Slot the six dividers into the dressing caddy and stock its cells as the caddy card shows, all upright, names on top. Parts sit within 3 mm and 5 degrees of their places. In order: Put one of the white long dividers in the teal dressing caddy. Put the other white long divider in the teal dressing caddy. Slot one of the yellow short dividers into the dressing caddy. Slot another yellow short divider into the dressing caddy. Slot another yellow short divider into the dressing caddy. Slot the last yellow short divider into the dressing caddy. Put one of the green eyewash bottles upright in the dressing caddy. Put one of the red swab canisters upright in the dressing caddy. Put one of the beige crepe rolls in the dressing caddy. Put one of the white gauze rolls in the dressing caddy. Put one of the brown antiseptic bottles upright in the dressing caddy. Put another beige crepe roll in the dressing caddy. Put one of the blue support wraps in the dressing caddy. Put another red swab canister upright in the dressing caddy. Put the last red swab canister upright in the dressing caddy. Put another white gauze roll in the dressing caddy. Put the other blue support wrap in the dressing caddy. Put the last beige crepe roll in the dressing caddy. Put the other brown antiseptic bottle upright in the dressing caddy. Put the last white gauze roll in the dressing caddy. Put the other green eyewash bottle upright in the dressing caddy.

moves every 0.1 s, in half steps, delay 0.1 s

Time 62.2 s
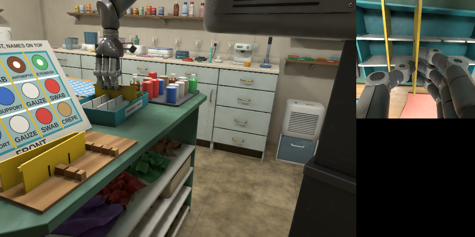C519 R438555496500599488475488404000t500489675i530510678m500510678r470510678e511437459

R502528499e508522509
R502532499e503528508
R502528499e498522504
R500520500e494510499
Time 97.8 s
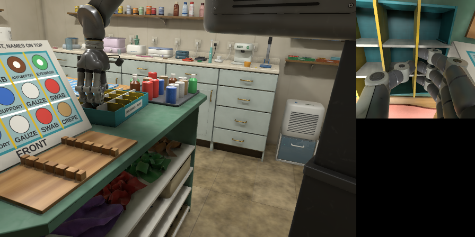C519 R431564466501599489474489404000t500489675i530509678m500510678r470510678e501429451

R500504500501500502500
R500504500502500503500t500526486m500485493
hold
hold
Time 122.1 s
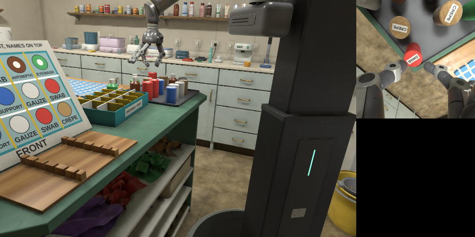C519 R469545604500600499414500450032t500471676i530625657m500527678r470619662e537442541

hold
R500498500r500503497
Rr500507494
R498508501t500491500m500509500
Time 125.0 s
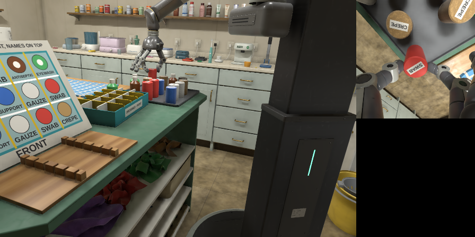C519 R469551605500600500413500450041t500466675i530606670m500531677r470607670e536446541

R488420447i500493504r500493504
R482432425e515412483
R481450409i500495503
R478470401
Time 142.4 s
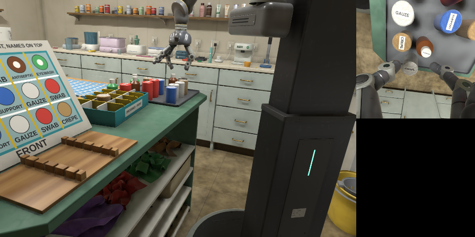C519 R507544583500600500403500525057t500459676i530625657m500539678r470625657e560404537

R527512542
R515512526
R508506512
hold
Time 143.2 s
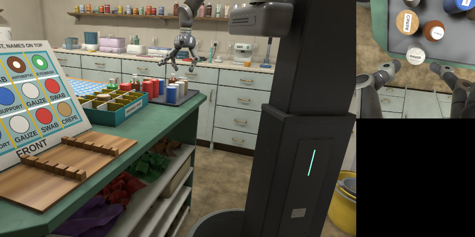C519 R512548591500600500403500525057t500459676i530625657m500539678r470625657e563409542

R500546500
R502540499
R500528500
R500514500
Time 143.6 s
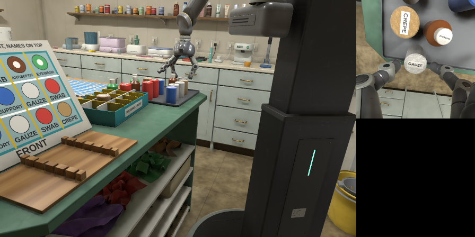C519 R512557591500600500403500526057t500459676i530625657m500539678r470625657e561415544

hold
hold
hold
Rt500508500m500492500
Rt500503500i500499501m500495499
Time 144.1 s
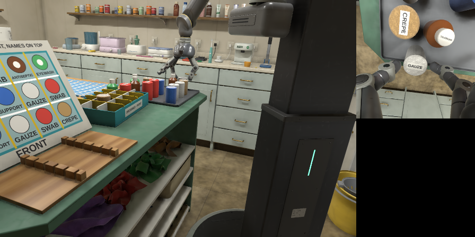C519 R512558591500600500403500525057t500459676i530625657m500539678r470625657e560417545

Rt500512498i500495504m500481496r500495504
Rt500505500i500499500m500495500r500501500
Rt500502500i500501499m500499500
Rt500513497i500499501m500483495r500498502
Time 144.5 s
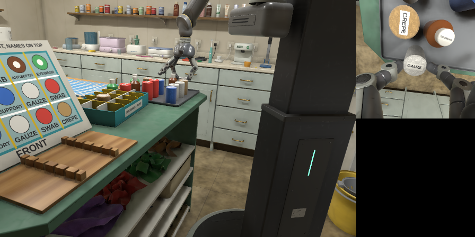C519 R512558591500600500403500525044t500464676i530622659m500532678r470623658e560417545

Rt500523493i500495505m500465487r500493506
Rt500528490i500493506m500458482
Ri500492506m500461483r500492506
Ri500492506m500461484r500492506
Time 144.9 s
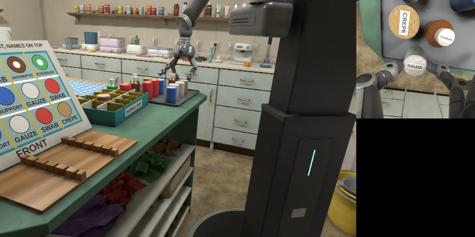C519 R512558591500600500403500525041t500466675i530618663m500530677r470618663e560417545

R500490500t500526492i500492506m500463485r500492506e511496502
R500470500t500525492i500492505r500492505e514482495
R500448500i500492505m500464486r500492505
R499430498t500524492i500493504m500465486r500492505
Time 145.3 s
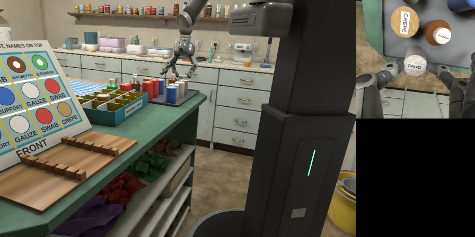C519 R512554591500600500403500525041t500466675i530608669m500530677r470608669e562415544

R495418493i500492504r500492505
R487410482
R472416463t500523493i500494503
R457434442i500494503m500465487
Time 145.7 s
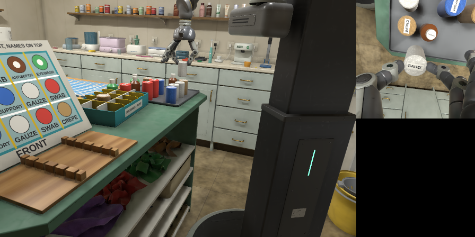C519 R510535588500600501403499525041t500466675i530600674m500530677r470600675e565403538

R446456428
R439476423
R437490419
R438496417m500466487
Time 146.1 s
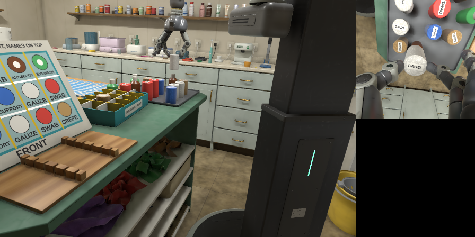C519 R499527574500600501403500526041t500466675i530595676m500530677r470599675e560394529

R438498417
R438498417
R438498417
R439498416498500501500
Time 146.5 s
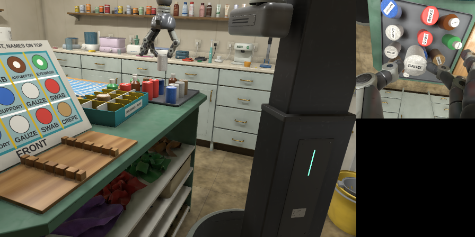C519 R483527553500600500403500526041t500466675i530595676m500531677r470599675e551392522

R439496416
R438496417
R436498415
R438498417
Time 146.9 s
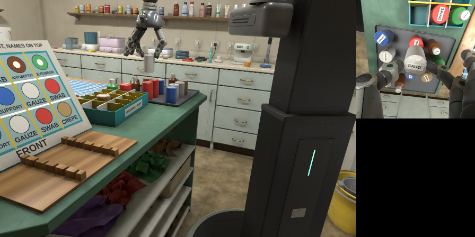C519 R469526534500600500403500526041t500466675i530595676m500531677r470599675e542391515

R438498417
R438498417
R439504418
R440510420e455524473
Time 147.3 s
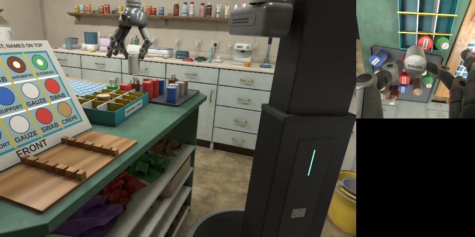C519 R455526515500600500403500526041t500466675i530595676m500531677r470599675e532393507

R448524432
R462540448
R478548469
R492544488
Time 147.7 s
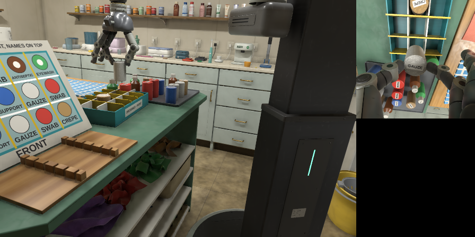C519 R444533502500600500403500526041t500466675i530595676m500531677r470599675e522400502

R499530498
R501512502
hold
hold
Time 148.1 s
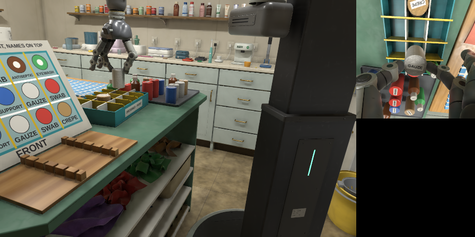C519 R444538501500600500403500526041t500466675i530595676m500531677r470599675e519404501

hold
R500500500
R500508500
R500522500
R501540502
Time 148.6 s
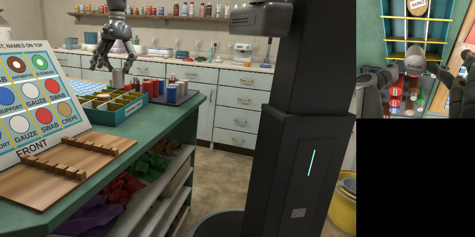C519 R444539501500600500403500526041t500466675i530595676m500531677r470599675e518404502

R501554502
R500560500
R502558499
R502550499
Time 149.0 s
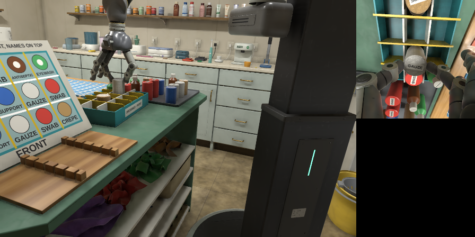C519 R444550501500600500403500526041t500466675i530595676m500531677r470599675e514411503

R500536500
R500520500
R503508501
hold
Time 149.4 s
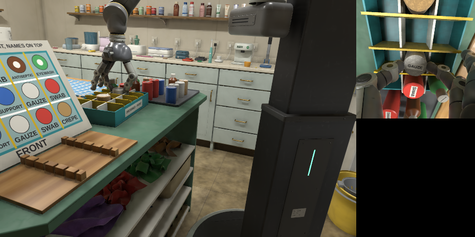C519 R444558501500600500403500526041t500466675i530595676m500530677r470599675e511417503

hold
hold
R500502500502500499500t500512497m500482495
Rt500501500m500499500
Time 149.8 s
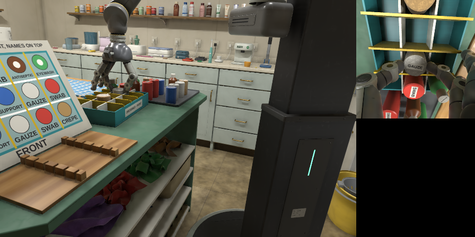C519 R444559501500600500403500525041t500466675i530595676m500531677r470599675e512417503

Rt500498500m500501500
Rt500497500m500502500
Rt500497500m500504500
Rt500496500i500508496m500506501r500507496
Rt500496500i500517491m500507501r500514491
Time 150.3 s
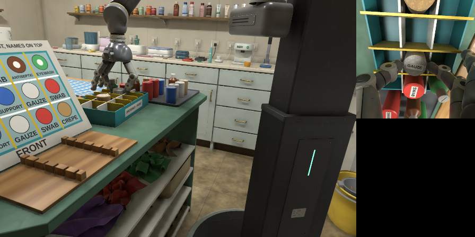C519 R444559501500600501403500526047t500462676i530595676m500532677r470599675e511417502

Rt500497500i500517490m500508501r500515491
R500500500t500499500i500516489m500504500r500514490
Ri500513490m500501500r500513490
R500486500i500512491m500499500r500510492
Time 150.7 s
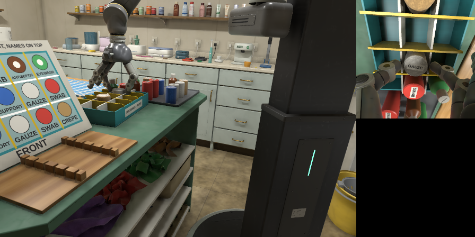C519 R444559501500600501403500526057t500459676i530612667m500540678r470614666e511417502

R500468500i500508493r500507494
R504450512500504500500
R510440532500510500500i500501499r500501499
R515446557500514500500i500505496r500503497
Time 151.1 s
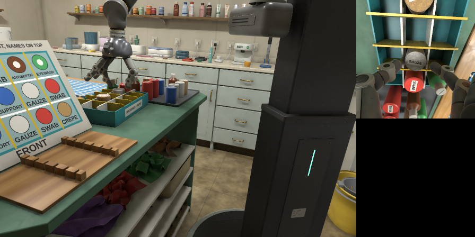C519 R444552502500600501404500527056t500459676i530622660m500539678r470623659e514412502

R521460583499516498500i500505496
R524476598499516498500i500503497
R526488604500516500500
R524494598500516500500e527510547
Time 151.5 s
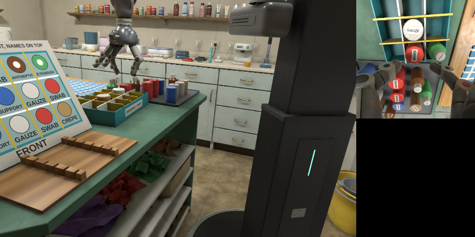C519 R448543519500600501407500538056t500459676i530625657m500539678r470623659e521407509

R522498585500514500500i500503497
R518504568500512500500
R512510550500508500500
R508512529500506500500
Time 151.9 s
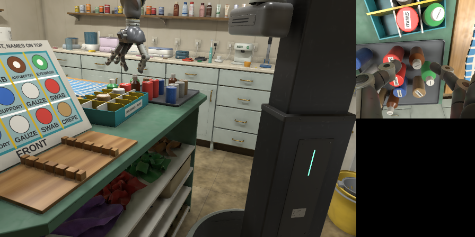C519 R453543537500600500411500547056t500459676i530622660m500539678r470623659e526410517

R504506512
hold
hold
hold
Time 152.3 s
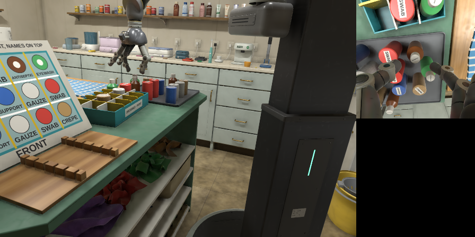C519 R454544542500600500413500550056t500459676i530622659m500539678r470623659e526411519

R500512500t500508500i500503498m500492500r500502498
R499522498t500512500m500488500
R499530498t500504500m500497500
R500532500t500508498i500498501m500489497r500501499
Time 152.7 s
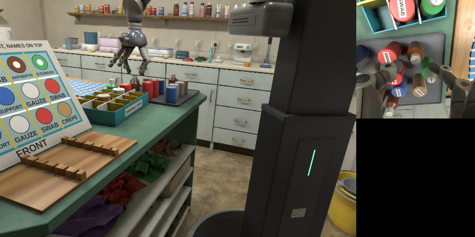C519 R454547542500600500413500550046t500464676i530623658m500533678r470622660e526413519

R502528499t500502500i500501499m500497500r500503497
R500520500t500507499i500499501m500489498r500502498
R500512500t500516495i500496504m500477492r500499500
Rt500500501i500501500m500499500r500504496
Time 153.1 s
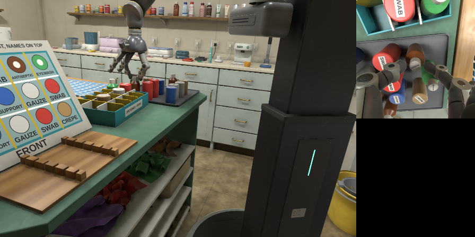C519 R454553542500600500413500550033t500470675i530624657m500526677r470621661e524417520

Rt500508498i500497503m500490497r500502498
Rt500496503i500503497m500510504r500505496
Rt500496502m500510504r500505496
Rt500494503m500512504
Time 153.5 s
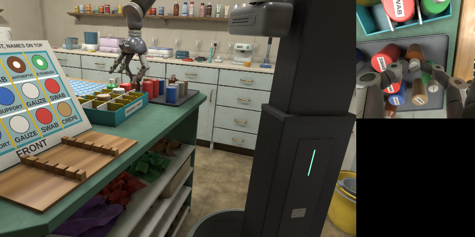C519 R454553542500600500413500550021t500475674i530623659m500519676r470618663e524417520

Rt500508498i500501499m500486496
Rt500521492i500499501m500465486r500498502
Rt500506499i500504496m500494499r500502498
Rt500503499m500498500
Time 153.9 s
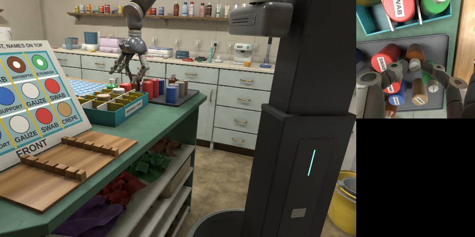C519 R454553542500600500413500550018t500476675i530620662m500518676r470622659e524417520

Rt500514495i500502498m500482493r500500499
Rt500524490i500498502m500465482r500494505
Rt500527488i500494504m500461478r500492506
Rt500527488i500493505m500461478r500492506
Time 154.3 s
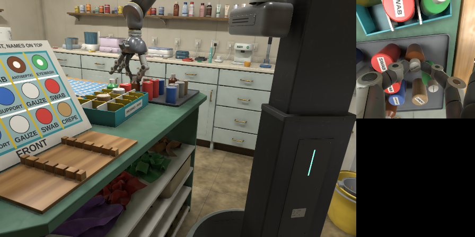C519 R454553542500600500413500550017t500477675i530618663m500518677r470621660e524417520

R502488499i500493505r500492506
R500472500i500492505r500492505
R498452497500506500500i500492505r500492505
R497436492500512500500i500492505r500492505
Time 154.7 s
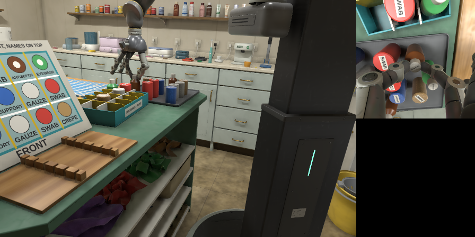C519 R454551542500600500413500550016t500478675i530610668m500518677r470612667e524415520

R489426484500516500500i500492504r500492505
R478422469499520498500i500494503r500492505
R469428451499522498500r500491504
R460440438500522500500i500495502
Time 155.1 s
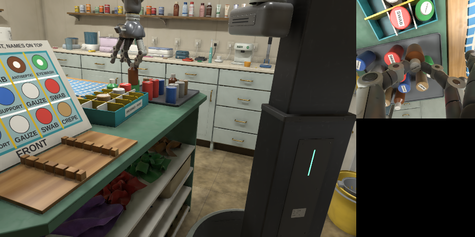C519 R452535538500600500420500560016t500478675i530600674m500518677r470602673e526406514

R454456427499524498500r500495502
R449468423499524498500
R447480423500522500500
R448492422500520500500
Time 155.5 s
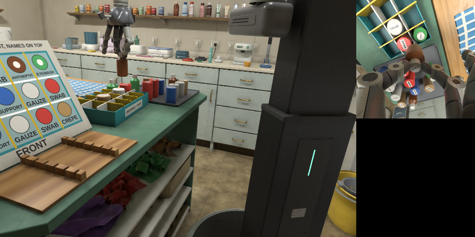C519 R441525523500600500433500574016t500478675i530596676m500518677r470595676e522401504

R456508429500520500500
R465528446500518500500
R477538467498514501500
R490538485499510503500
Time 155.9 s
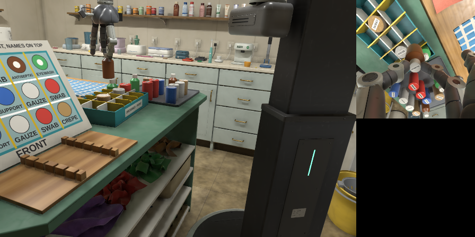C519 R431527507501600500445500583016t500478675i530596676m500518677r470595676e514406495

R497526495501506502500
R501510497
R500500500
hold
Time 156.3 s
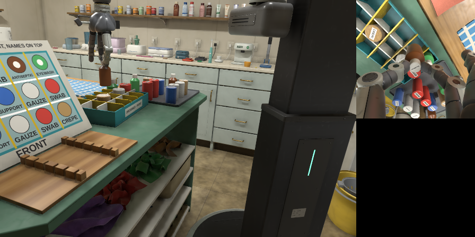C519 R430533505500600500449500586016t500478675i530596676m500518677r470595676e511409494

hold
hold
R499514503
R499532503
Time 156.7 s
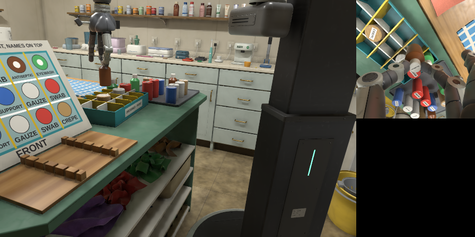C519 R430533505500600500449500586016t500478675i530596676m500518677r470595676e512409494

R499548503
R500558500501500502500
R502560499
R502554499
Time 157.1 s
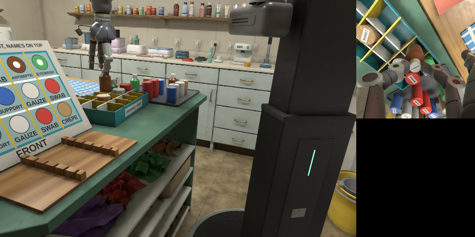C519 R429543506500600500449500586016t500478675i530596676m500518677r470595676e509415495

R500542500
R500530500e495522511
R503514501e500510510
hold
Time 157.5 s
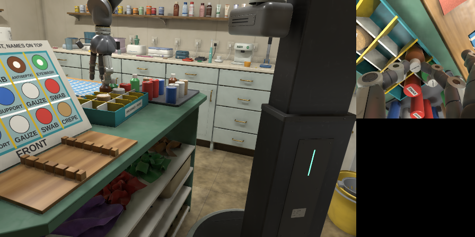C519 R429553506500600501449499586016t500478675i530596676m500518677r470595676e506422496

hold
hold
R500500500t500520492m500469485
Rt500507498m500489496
Rt500499500m500501500
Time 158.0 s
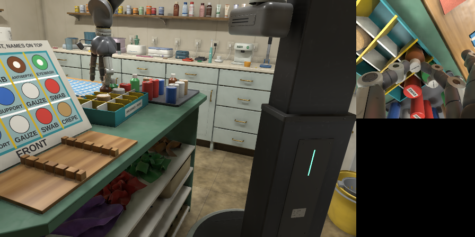C519 R430553506499600501449499586017t500478675i530596676m500518677r470595676e506422497

Rt500498500m500502500
Rt500497500m500503500
Rt500497500
Rm500502500
Rt500498500
R500496500
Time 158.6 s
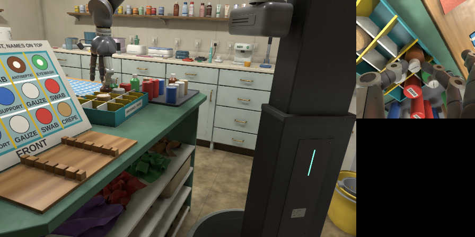C519 R430553506500600501449499586025t500473675i530596676m500522677r470595676e506422497

R500480500
R502460503i500513493m500503500r500513493
R512448521i500520489r500520489
R524448542i500520488m500503501r500520488
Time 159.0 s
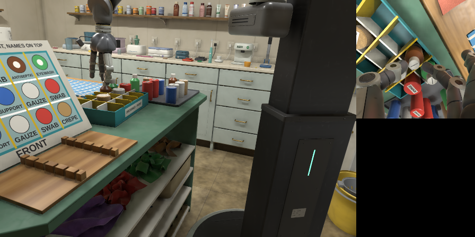C519 R430549506499600501449499586027t500472675i530597675m500523677r470597675e508419496

R535462565t500499501i500517488m500502501r500518488
R545478583i500511491r500512491
R549492592
R550498594499502498500i500504496r500503497
